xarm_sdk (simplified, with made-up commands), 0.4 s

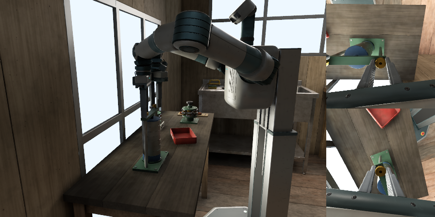R 507 36 1068, 0 0 -100, -71 70 0, 31. L 554 200 1066, 0 0 -100, 12 99 0, 30. Base. Camera 500 1207 1323, -2 -97 -23, -100 3 -1
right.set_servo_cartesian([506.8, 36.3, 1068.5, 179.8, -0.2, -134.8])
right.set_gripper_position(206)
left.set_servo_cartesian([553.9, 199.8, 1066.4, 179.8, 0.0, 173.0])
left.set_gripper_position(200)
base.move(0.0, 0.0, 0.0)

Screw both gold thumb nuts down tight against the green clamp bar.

right.set_servo_cartesian([507.4, 36.4, 1068.6, 179.9, -0.3, -190.7])
right.set_gripper_position(4)
left.set_servo_cartesian([553.6, 200.6, 1066.3, 179.9, 0.0, 117.1])
left.set_gripper_position(6)
base.move(0.1, 0.0, 0.0)
